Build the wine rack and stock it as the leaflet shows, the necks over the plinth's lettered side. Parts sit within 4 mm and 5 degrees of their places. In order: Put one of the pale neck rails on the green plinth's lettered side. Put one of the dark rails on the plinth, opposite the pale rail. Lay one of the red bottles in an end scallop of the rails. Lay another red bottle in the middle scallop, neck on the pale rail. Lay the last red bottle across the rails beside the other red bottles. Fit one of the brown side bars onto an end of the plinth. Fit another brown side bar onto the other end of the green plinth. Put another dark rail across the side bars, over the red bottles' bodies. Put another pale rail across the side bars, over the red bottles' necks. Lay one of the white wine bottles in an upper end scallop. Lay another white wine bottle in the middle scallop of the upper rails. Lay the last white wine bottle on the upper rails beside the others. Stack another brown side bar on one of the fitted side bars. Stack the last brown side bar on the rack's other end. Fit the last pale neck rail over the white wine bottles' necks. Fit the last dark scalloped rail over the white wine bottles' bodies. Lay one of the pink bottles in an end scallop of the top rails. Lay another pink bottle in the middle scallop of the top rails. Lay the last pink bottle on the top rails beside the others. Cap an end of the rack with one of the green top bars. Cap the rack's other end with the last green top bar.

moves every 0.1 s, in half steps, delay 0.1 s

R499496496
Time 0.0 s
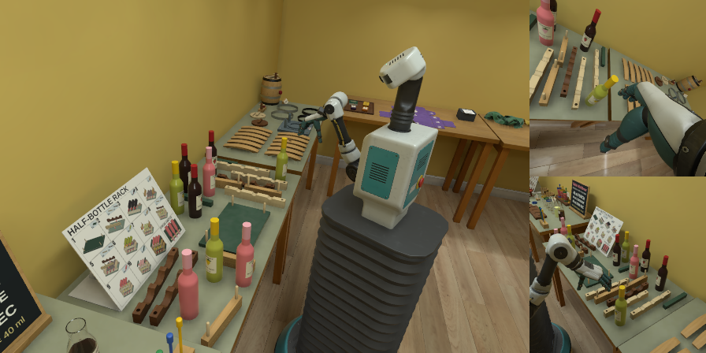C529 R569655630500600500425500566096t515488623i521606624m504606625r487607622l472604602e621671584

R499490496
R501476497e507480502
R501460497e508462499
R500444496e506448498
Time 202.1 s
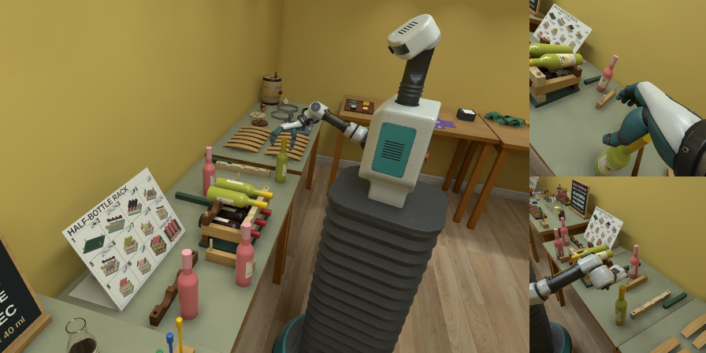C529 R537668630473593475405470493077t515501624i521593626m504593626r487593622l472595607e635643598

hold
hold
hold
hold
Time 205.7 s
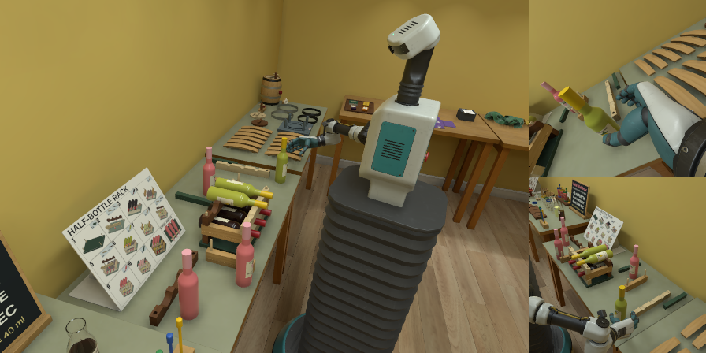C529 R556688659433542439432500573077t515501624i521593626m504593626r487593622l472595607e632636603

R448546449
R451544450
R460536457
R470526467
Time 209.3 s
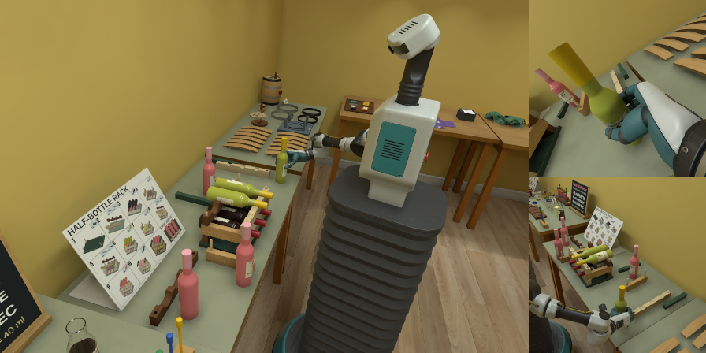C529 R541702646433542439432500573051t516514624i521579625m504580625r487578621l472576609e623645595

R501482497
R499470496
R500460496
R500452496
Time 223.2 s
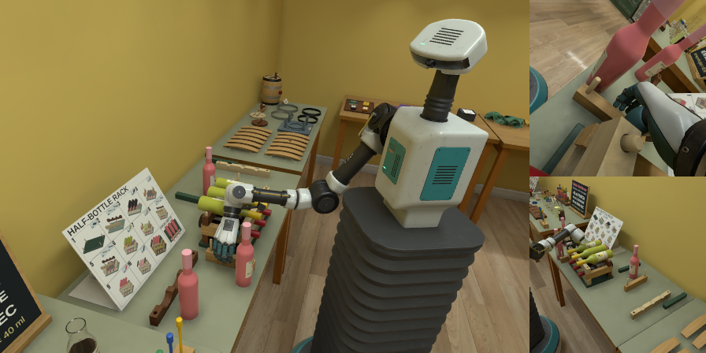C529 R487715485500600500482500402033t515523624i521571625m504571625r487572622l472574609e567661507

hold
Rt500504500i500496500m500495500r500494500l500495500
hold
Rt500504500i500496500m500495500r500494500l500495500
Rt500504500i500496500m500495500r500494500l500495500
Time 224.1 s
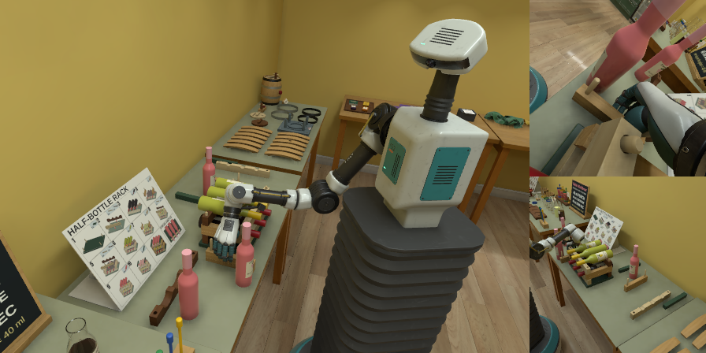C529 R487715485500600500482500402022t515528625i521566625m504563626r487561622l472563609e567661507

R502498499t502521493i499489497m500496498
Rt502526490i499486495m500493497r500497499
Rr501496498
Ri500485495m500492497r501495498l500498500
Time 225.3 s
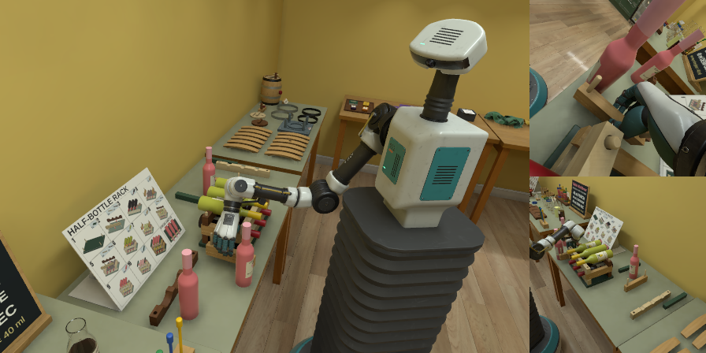C529 R487708485500600500482500402018t516531624i521565625m504563625r487560622l472560609e567662507

R502474499
hold
hold
Rt499524491r501496499
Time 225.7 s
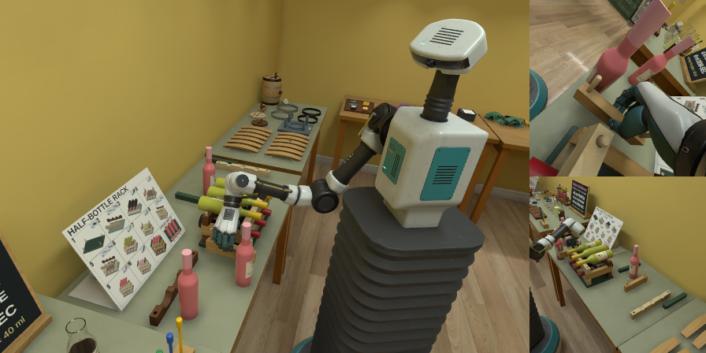C529 R487704485500600500482500402018t516531624i521565625m504563625r487560622l472560609e567661508

hold
R497476503500498500500
R488444513500494500500
R478418521500492500500
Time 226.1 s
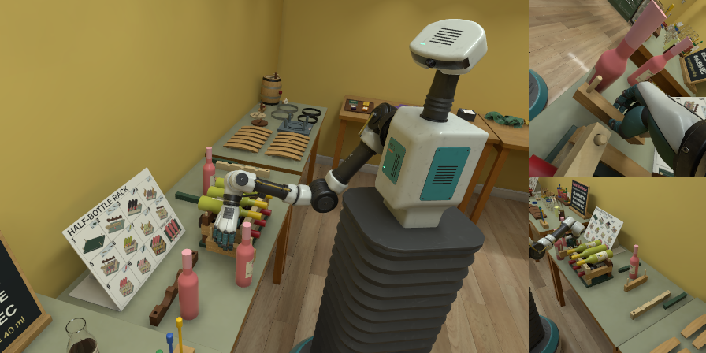C529 R487701486500600500484500401018t516531624i521565625m504563625r488561622l472560609e566661508

R478410521498494501500
R481410522
R484412525498498501500
R488418535
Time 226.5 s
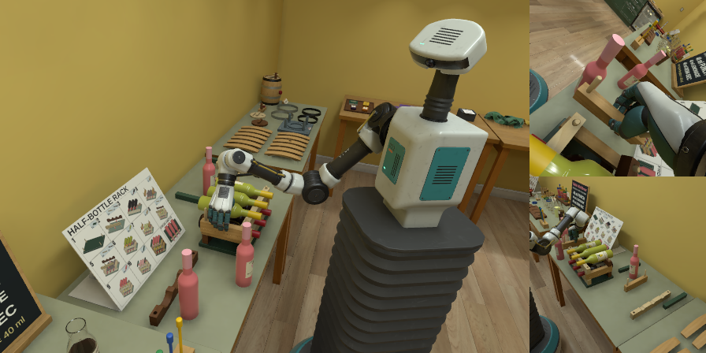C529 R482683491500600499487499401018t516531624i521565625m504563625r488561622l472560609e559656513

R493428550
R500454556502502499500
R504490550
R506510532
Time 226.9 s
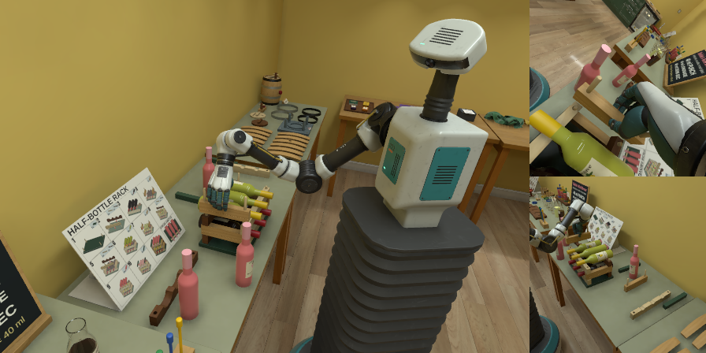C529 R480672502500600499487499401018t516531624i521565625m504563625r488561622l472560609e554651522

R505506513
R503498501
hold
hold
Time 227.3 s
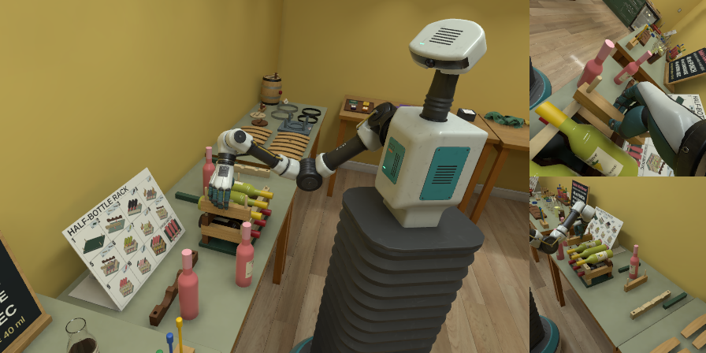C529 R481673505500600499487499401018t516531624i521565625m504563625r488561622l472560609e555650526

R504504499500502500500
R504510499500504500500
R504508499501504502500
R501504497m500492497r500495498
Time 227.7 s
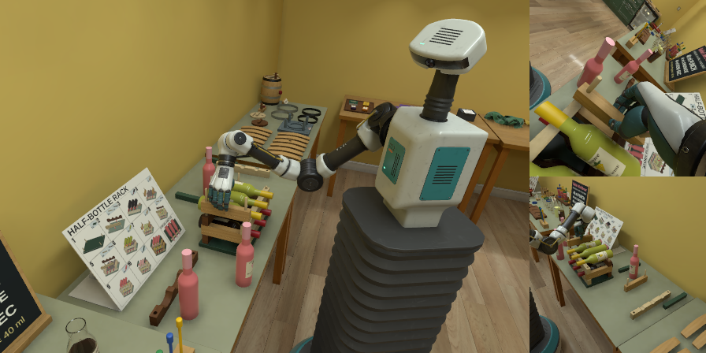C529 R481675505500600499485499401018t516531624i521565625m504563625r488561622l472560609e556651526

R501502497
R503504497
R503504497
R501504497
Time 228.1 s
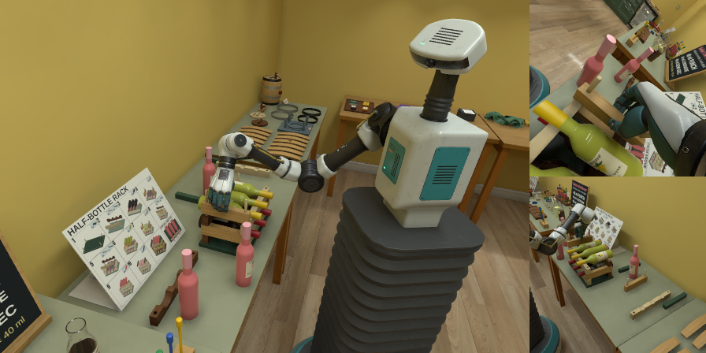C529 R481677505499600499485499401018t516530624i521565625m504563625r487560622l472560609e557652526

R502502499
hold
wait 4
R504494499
hold
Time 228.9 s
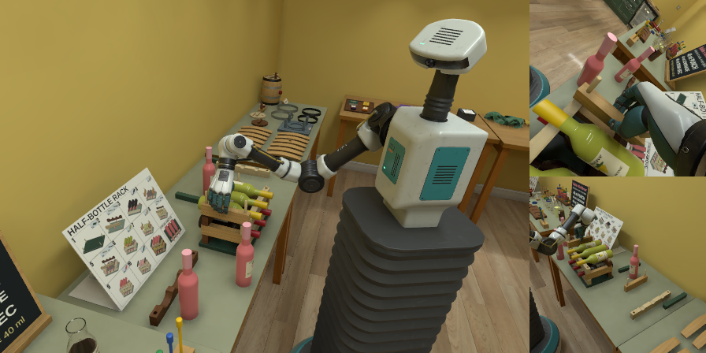C529 R481678505499600499485499401018t516530624i521565625m504563625r487560622l472560609e557652525

hold
R503496497
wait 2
R504500499
R504506499501500497500
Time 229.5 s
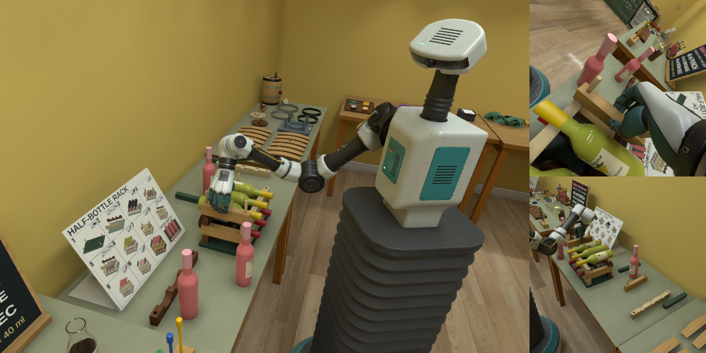C529 R481678505499600499485499401018t516530624i521565625m504563625r487560622l472560609e557652525

R501506497t499524492
R501502497t499518494i500489497m501494498r501496499
Rt500506498i500496499m500498499r500499500
R504500499t500499500i500502500m500501500r500501500l500501500
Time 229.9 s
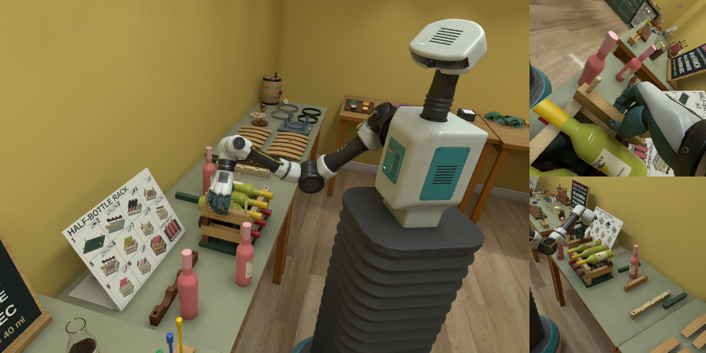C529 R481679504500600499485499401019t515530624i521565625m504563625r488560622l472560609e557652525

Rt500497500i500504500m500504500r500504500l500504500
Rt500496500i500505500m500506500r500504500l500506500
Rt500494500i500506500m500508500r500510500l500509500
Rt500496500i500502500m500505500l501509500
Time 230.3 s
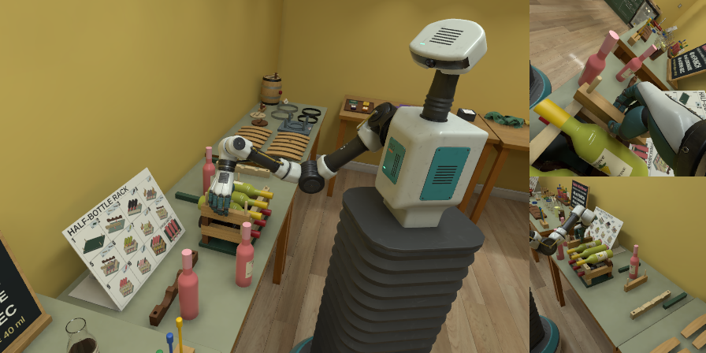C529 R481680505500600499485500401027t515526624i521569625m504567625r487564622l472565610e557652525

Rl500507500
R501492497
R501468497
R503446503i500501500l500501500
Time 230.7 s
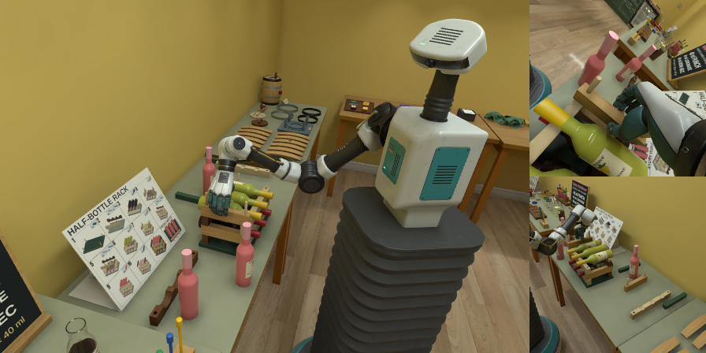C529 R481679504501600499485499401033t515523624i521570625m504571625r487572622l472573610e557652525

R507446534500502504500
R513464568500504506500
R518482592500504506500
R518490598500504506500
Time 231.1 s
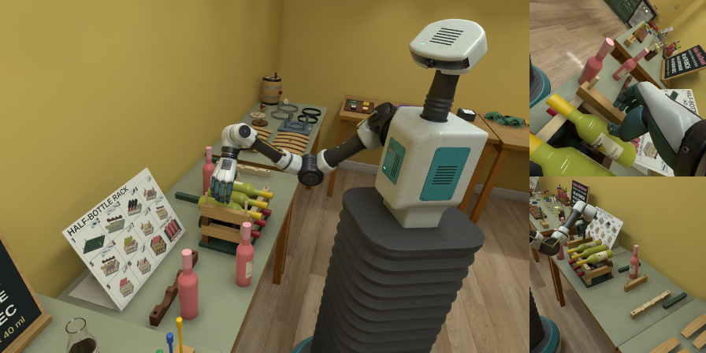C529 R482670514497600500483499401034t515523624i521571625m504571625r487572622l472573610e558649533

R517494588501504504500
R515494572501504504500
R508494538
R504496511
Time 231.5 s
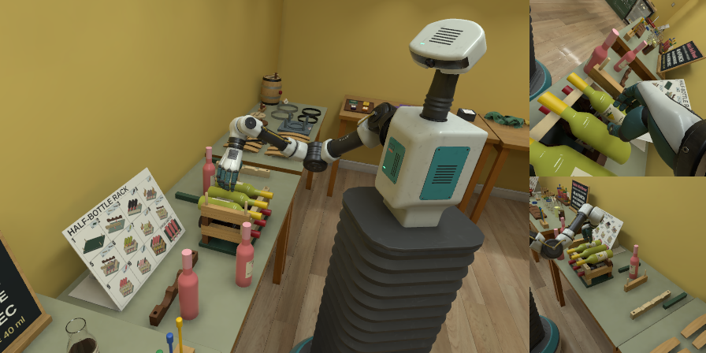C529 R485669532494600500480499402034t515523624i521571625m504571625r487572622l472573610e564644551

hold
hold
hold
hold
B499498501
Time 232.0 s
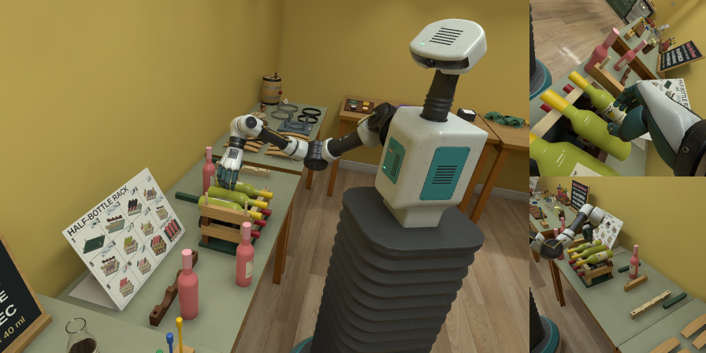C529 R485669532494600500480499402034t515523624i521571625m504571625r487572622l472573610e565643552

B498493502
B497488504
B496483505
B495479507
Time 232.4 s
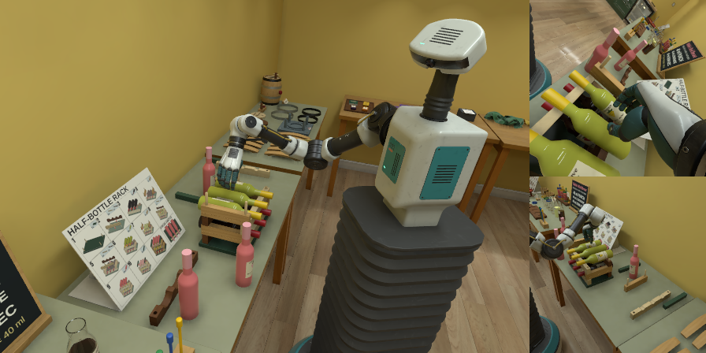C529 R485669533494600500481499402034t515523624i521571625m504571625r487572622l472573610e565643555

B494474509
B493470510
B492467511
B492464512
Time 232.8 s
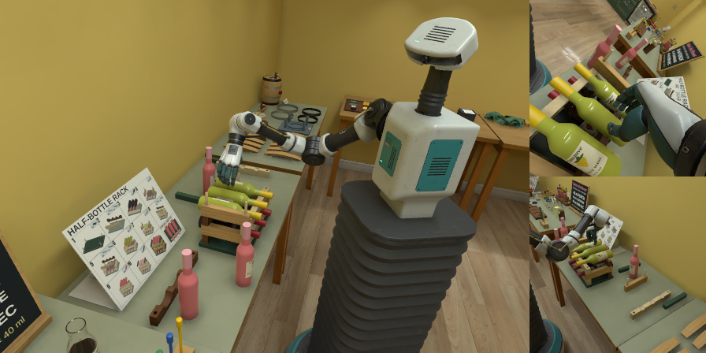C529 R484669542494600500483499401034t515523624i521571625m504571625r487572622l472573610e564643564

B491461513
B490458513
B490457514
B490455515
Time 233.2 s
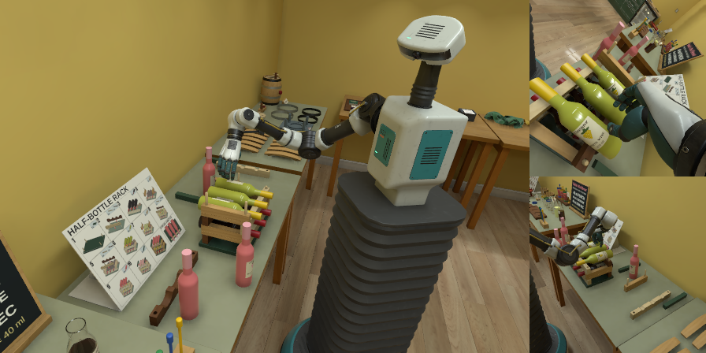C529 R483669554494600500487499401034t515523624i521571625m504571625r487572622l472573610e561643579

B489454515
B489454515
B489454515
B490455515
